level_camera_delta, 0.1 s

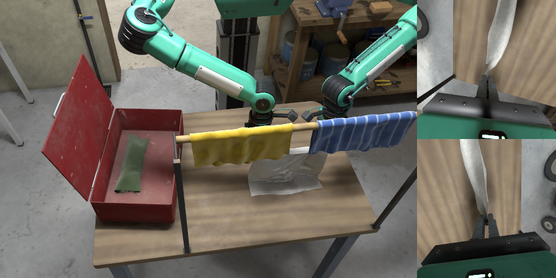R 153 903 697, 3 98 -19, 13 -19 -97, 9. L 371 902 719, 4 98 -18, -14 19 97, 2. Base. Camera 1091, 0 77 64, 100 0 0

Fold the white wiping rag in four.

R497518519504500500497 L497518518504500501499 B500500500
